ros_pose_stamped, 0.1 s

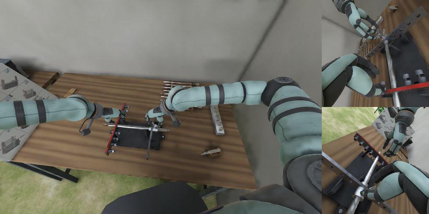R 417 -85 140, 0 -1 -100, 44 90 -1, 26, tips 19 22 105, 17 54 105, 3 67 110. L 479 84 137, 21 -1 -98, -15 99 -4, 26, tips 12 -20 104, 18 -59 105, 3 -59 105. Base. Camera 95 -22 647, 62 -17 -76, -25 -97 1
right_pose: {position: {x: 0.4166, y: -0.0851, z: 0.1403}, orientation: {x: 0.228, y: 0.974, z: -0.007, w: 0.002}}
right_gripper: {position: 0.0264}
right_thumb: {thumb_x: 0.0194, thumb_y: 0.0216, thumb_z: 0.1049}
right_index: {index_x: 0.0174, index_y: 0.0537, index_z: 0.1052}
right_middle: {middle_x: 0.0031, middle_y: 0.0674, middle_z: 0.1096}
left_pose: {position: {x: 0.4788, y: 0.0838, z: 0.1368}, orientation: {x: -0.075, y: 0.991, z: -0.011, w: 0.106}}
left_gripper: {position: 0.0258}
left_thumb: {thumb_x: 0.0123, thumb_y: -0.0205, thumb_z: 0.1043}
left_index: {index_x: 0.0178, index_y: -0.0590, index_z: 0.1051}
left_middle: {middle_x: 0.0033, middle_y: -0.0589, middle_z: 0.1052}
base: {forward: 0.0000, left: 0.0000, turn_left: 0.000}

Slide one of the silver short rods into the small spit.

right_pose: {position: {x: 0.4204, y: -0.0854, z: 0.1400}, orientation: {x: 0.021, y: 1.000, z: -0.001, w: -0.001}}
right_gripper: {position: 0.0258}
right_thumb: {thumb_x: 0.0140, thumb_y: 0.0239, thumb_z: 0.1049}
right_index: {index_x: 0.0172, index_y: 0.0541, index_z: 0.1050}
right_middle: {middle_x: 0.0032, middle_y: 0.0678, middle_z: 0.1092}
left_pose: {position: {x: 0.4806, y: 0.0845, z: 0.1355}, orientation: {x: -0.075, y: 0.992, z: -0.012, w: 0.106}}
left_gripper: {position: 0.0261}
left_thumb: {thumb_x: 0.0124, thumb_y: -0.0212, thumb_z: 0.1043}
left_middle: {middle_x: 0.0033, middle_y: -0.0587, middle_z: 0.1051}
base: {forward: 0.0001, left: 0.0000, turn_left: 0.000}
